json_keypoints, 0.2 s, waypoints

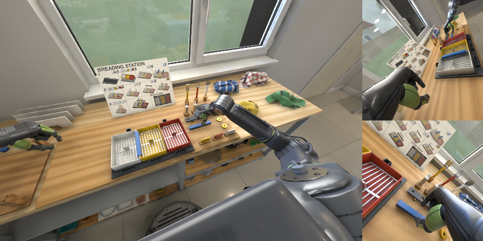R 477 -286 866, 1 0 -100, 100 4 1, 19, tips 15 23 125, 15 70 125, 7 44 74, -10 40 66, -22 39 59. L 482 335 979, 14 -21 -97, -56 79 -26, 9, tips 15 -30 125, 16 -64 125, 6 -43 74, -10 -40 66, -21 -39 60. Base. Camera 95 -27 1372, 62 -23 -75, -35 -94 0
{"right": {"points": [476.8, -286.4, 985.6, 458.1, -286.7, 865.5, 496.8, -285.3, 865.7], "thumb": [14.7, 23.3, 124.5], "index": [15.0, 70.4, 125.4], "middle": [6.6, 43.8, 73.8], "ring": [-10.1, 40.3, 66.2], "little": [-21.6, 39.2, 59.4]}, "left": {"points": [465.2, 361.1, 1095.3, 474.1, 346.8, 975.6, 490.2, 324.0, 983.0], "thumb": [15.1, -29.8, 124.6], "index": [15.7, -64.1, 125.1], "middle": [6.0, -43.3, 74.4], "ring": [-9.8, -39.9, 65.9], "little": [-21.2, -38.9, 59.6]}, "base": [0.0, 0.0, 0.000]}

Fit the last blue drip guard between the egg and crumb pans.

{"right": {"points": [477.3, -286.9, 975.6, 458.3, -287.7, 855.6, 497.1, -287.6, 855.7], "thumb": [14.6, 23.4, 124.5], "index": [15.7, 70.1, 125.3], "middle": [6.6, 44.0, 73.9], "little": [-21.5, 39.3, 58.7]}, "left": {"points": [465.3, 361.2, 1095.2, 474.2, 346.8, 975.5, 490.2, 324.1, 982.9], "index": [15.6, -63.8, 125.0], "middle": [5.7, -43.8, 73.8], "ring": [-9.9, -40.0, 65.8], "little": [-20.9, -38.8, 59.7]}, "base": [0.0, -0.1, 0.000]}
